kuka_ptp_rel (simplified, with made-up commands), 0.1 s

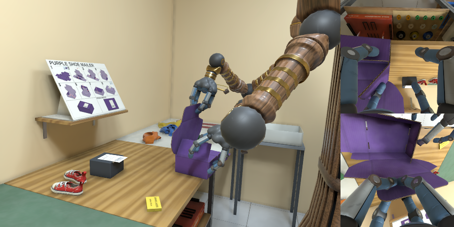R joints 51 56 -82 132 59 -94 26, 570 -68 287, 25 32 -91, 66 63 41, 3, tips 0 -12 176, 10 0 177, -1 11 178, -10 1 178. L joints 63 56 -132 140 4 -93 42, 466 133 103, 55 1 -83, -61 69 -39, 118, tips 0 71 179, 72 0 179, -6 -67 178, -71 0 179. Torso joints 401. Base. Camera 206 1183 471, 37 -91 -16, -92 -38 3

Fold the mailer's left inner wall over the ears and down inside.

R: GRIP(0.0)
L: PTP_REL {A1 -0.01, A2 -0.01, A3 0.00, A4 -0.05, A5 0.00, A6 0.04, A7 -0.01}
L: GRIP(129.0)
L: SET_thumb({thumb_x 0.0, thumb_y -1.0, thumb_z -0.2})
L: SET_index({index_x -1.0, index_y -0.2, index_z 0.0})
L: SET_middle({middle_x 1.0, middle_y 1.4, middle_z -0.1})
L: SET_ring({ring_x 1.0, ring_y 0.0, ring_z 0.0})
